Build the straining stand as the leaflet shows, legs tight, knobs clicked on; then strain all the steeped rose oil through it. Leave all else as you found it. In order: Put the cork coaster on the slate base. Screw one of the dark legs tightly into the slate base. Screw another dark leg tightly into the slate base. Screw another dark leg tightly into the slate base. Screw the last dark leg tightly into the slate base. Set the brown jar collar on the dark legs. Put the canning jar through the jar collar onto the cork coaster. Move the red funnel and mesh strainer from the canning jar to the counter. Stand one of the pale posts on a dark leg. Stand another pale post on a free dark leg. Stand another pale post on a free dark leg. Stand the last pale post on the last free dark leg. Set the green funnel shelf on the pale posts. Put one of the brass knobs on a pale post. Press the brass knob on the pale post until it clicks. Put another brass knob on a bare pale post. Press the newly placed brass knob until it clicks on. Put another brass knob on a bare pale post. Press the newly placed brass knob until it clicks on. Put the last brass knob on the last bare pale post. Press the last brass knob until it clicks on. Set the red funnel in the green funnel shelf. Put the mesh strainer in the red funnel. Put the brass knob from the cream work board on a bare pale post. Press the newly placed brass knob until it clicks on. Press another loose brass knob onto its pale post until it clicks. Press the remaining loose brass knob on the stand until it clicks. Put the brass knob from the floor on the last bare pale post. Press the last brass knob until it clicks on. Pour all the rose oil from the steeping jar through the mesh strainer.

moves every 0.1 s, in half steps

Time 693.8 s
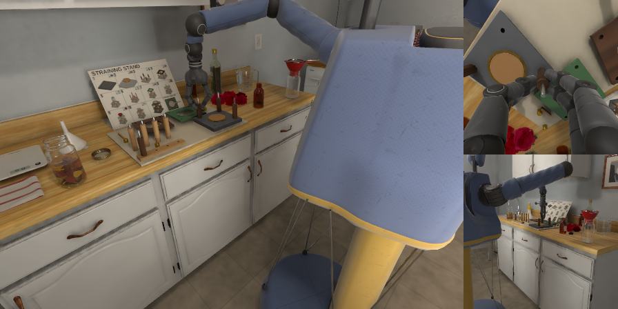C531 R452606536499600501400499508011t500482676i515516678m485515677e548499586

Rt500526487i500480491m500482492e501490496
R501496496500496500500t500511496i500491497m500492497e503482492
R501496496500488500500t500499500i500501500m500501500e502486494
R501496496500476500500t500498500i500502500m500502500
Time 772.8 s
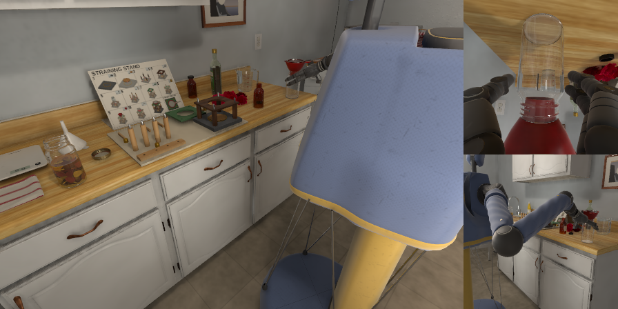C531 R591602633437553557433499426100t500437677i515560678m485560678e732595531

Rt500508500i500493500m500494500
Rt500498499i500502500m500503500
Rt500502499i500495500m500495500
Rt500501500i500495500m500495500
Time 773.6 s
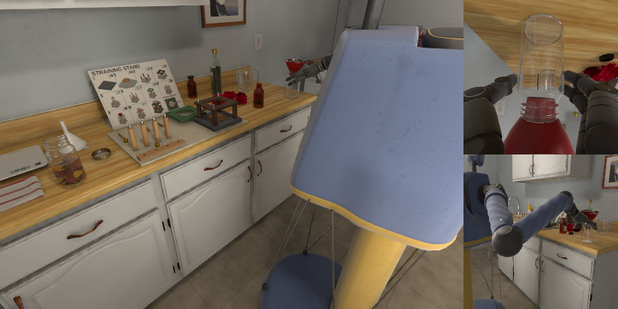C531 R591602633437553557433499426084t500445677i515552678m485551678e732595531

Rt500505500i500501500m500495500
Rt500501500i500499500m500499500
Rt500513499i500489499m500490499
Rt500527496i500477497m500479497
Rt500537491i500470494m500471494
hold
Rt500537491i500469494m500469494
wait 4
R501496498
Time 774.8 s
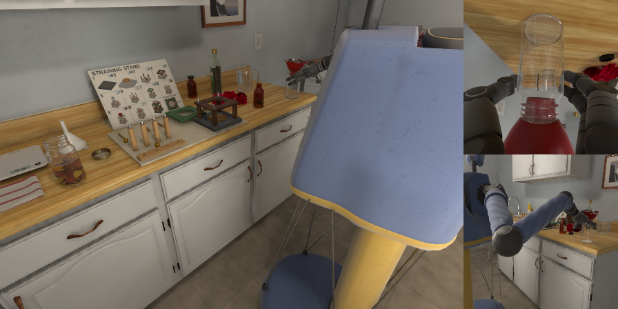C531 R591602633437553557433499426077t500449676i515549678m485548678e732595531

hold
hold
hold
R498476499
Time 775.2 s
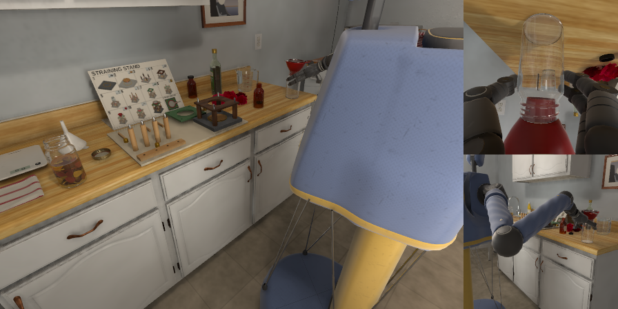C531 R591602633437553557433499426077t500449676i515549678m485548678e732595531

R497456498e498488513
R495440496501496498500e498486519
R495430494500490500500e496482522
R485416486500482500500e489478534
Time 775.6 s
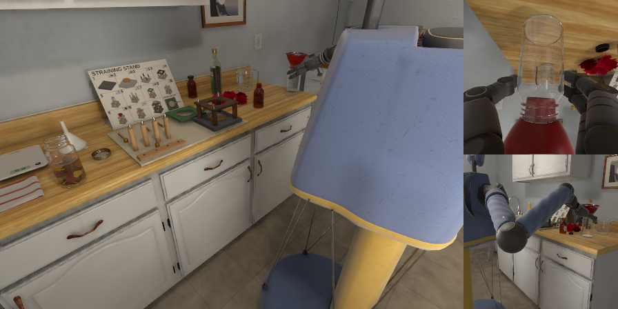C531 R590590632434553554436499423077t500449676i515549678m485548678e731591535

R471404476500476500500e483474545
R452406464500472500500e480468553
R438414453500470500500e479466554
R428428443500470500500e476470555
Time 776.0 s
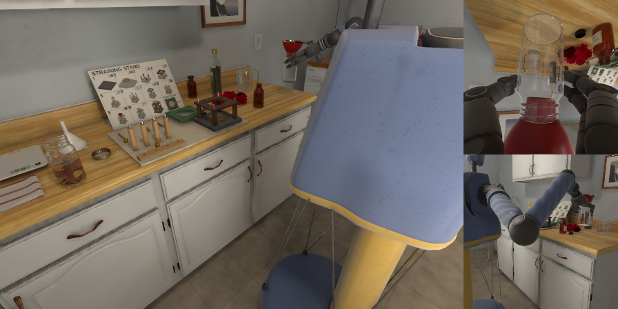C531 R580572624425553540453499412077t500449676i515549678m485548678e727584546

R421440435502470501500e469474554
R418454433502470501500e469476552
R416460432500470500500e469474552
R416470432500472500500e467474550
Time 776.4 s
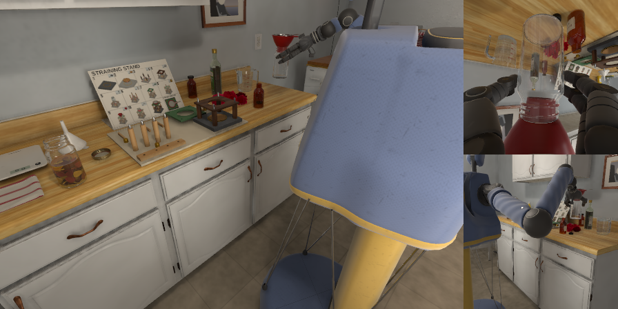C531 R563564610419553524472500404077t500449676i515549678m485548678e720578558

R414474428500472500500e464472551
R413478427499474502500e464472548
R414482428499474502500e462470547
R414486428500474503500e461466545
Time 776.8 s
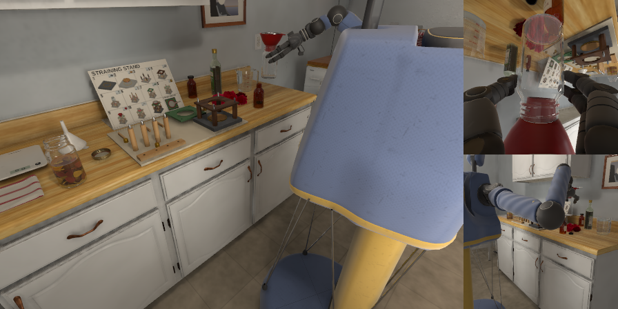C531 R545560595416553508490499401077t500449676i515549678m485548678e711571570

R414488428502474501500e462464544
R414490425500476500500e454462548
R413490427499476502500e448462549
R413494427499476502500
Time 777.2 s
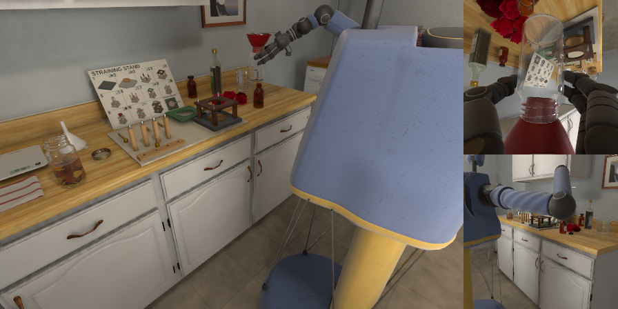C531 R526560580415553493507499400077t500449676i515549678m485548678e699561581

R414494428500476503500
R414498428502476501500
R414500428500476500500
R414502428499476502500
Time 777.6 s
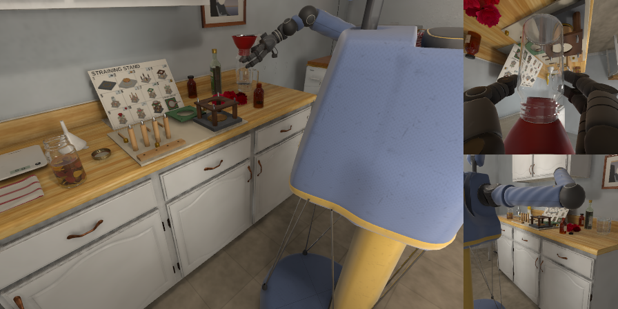C531 R508560564418553479525499403077t500449676i515549678m485548678e684551592

R414504428500478503500
R414508428500478503500
R415512426500478500500e410460540
R417518430500480500500e414460535
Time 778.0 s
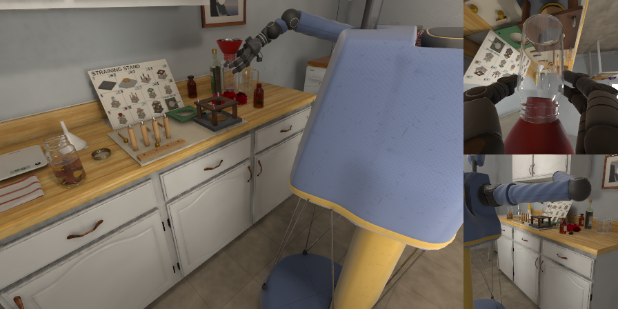C531 R490563549422553466540499408077t500449676i515549678m485548678e664541602

R422522434500482503500
R435524441500484503500
R447524450499488502500
R461520465499492502500
